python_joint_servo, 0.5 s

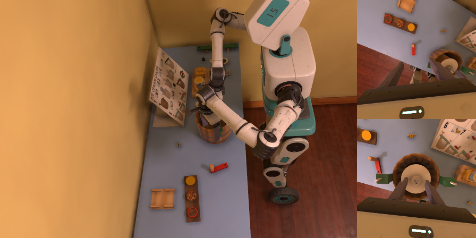R joints 115 -1 -109 96 -75 69 83, 396 73 210, 14 2 -99, 15 -99 0, 60. L joints 129 61 -108 109 -67 100 -101, 400 301 336, 0 0 -100, 54 -84 0, 90. Torso joints 392. Base. Camera 291 1143 1590, 17 -58 -79, -98 -6 -16
right.servo_j([2.004, -0.019, -1.898, 1.675, -1.301, 1.203, 1.446])
right.gripper.move(0.060)
left.servo_j([2.250, 1.062, -1.884, 1.894, -1.173, 1.740, -1.760])
left.gripper.move(0.090)
torso.move(0.392)
base.move(0.000, 0.000, 0.000)

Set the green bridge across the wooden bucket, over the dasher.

right.servo_j([2.119, 0.284, -1.864, 1.814, -1.179, 1.354, 1.286])
left.servo_j([2.251, 1.061, -1.884, 1.893, -1.172, 1.741, -1.761])
torso.move(0.391)
